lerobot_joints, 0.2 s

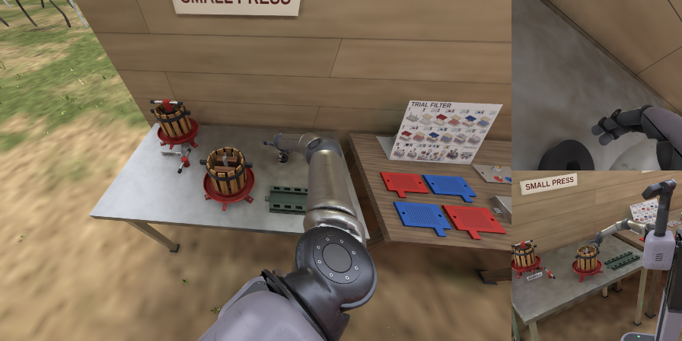R joints 83 58 50 50 -108 -43 92, 494 -572 37, 0 0 -100, 26 -96 0, 69, tips 13 -1 104, 20 80 105, 6 80 105, -8 34 55. Torso joints 844. Base. Head -40 52. Camera 108 -51 709, 47 -39 -79, -64 -77 0
{"j1.pos": 82.9, "j2.pos": 58.4, "j3.pos": 49.6, "j4.pos": 50.5, "j5.pos": -107.8, "j6.pos": -42.6, "j7.pos": 91.5, "grip.pos": 85, "thumb_x.pos": 12.9, "thumb_y.pos": -1.1, "thumb_z.pos": 104.5, "index_x.pos": 19.8, "index_y.pos": 80.4, "index_z.pos": 105.2, "middle_x.pos": 5.8, "middle_y.pos": 79.6, "middle_z.pos": 105.3, "ring_x.pos": -8.5, "ring_y.pos": 33.6, "ring_z.pos": 55.2, "t1.pos": 843.8, "forward.pos": 0.0, "left.pos": 0.0, "turn_left.pos": 0.0, "pan.pos": -39.9, "tilt.pos": 52.1}

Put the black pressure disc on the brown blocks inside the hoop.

{"j1.pos": 78.2, "j2.pos": 55.3, "j3.pos": 49.7, "j4.pos": 45.4, "j5.pos": -105.1, "j6.pos": -39.6, "j7.pos": 91.3, "grip.pos": 73, "thumb_x.pos": 12.9, "thumb_y.pos": 3.9, "thumb_z.pos": 104.5, "index_x.pos": 19.8, "index_y.pos": 74.4, "index_z.pos": 105.2, "middle_x.pos": 5.8, "middle_y.pos": 74.6, "middle_z.pos": 105.3, "ring_x.pos": -8.4, "ring_y.pos": 33.5, "ring_z.pos": 55.3, "t1.pos": 843.9, "forward.pos": 0.2, "left.pos": 0.0, "turn_left.pos": 0.0, "pan.pos": -39.9, "tilt.pos": 52.1}
